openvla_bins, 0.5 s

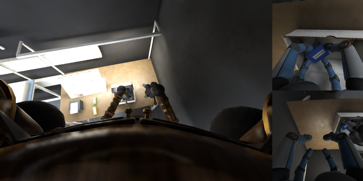R 126 -5 926, -6 -1 100, -81 -58 -6, 60, tips 0 -40 179, 40 0 179, 0 39 179, -39 0 179. L -103 55 1130, 8 21 98, -56 82 -13, 70, tips 0 45 179, 34 0 178, 1 -45 179, -33 0 178. Base. Head 2 69. Camera 1130, 0 -36 -93

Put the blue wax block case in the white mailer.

128 128 128 128 128 128 78 128 128 128 128 128 128 128 128 128 128 128 128 130 133 147 125 129 128 75 128 139 131 135 128 130 128 113 134 122 128 130 128 128 128 128 128
